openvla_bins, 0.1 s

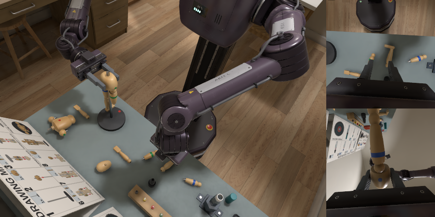R -173 -88 759, 75 60 -29, 65 -57 50, 46. L 10 144 791, -7 32 94, 73 66 -17, 38. Base. Camera 827, 13 -56 -81

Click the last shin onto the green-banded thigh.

128 128 128 127 128 128 85 129 135 131 118 133 133 89 128 128 128
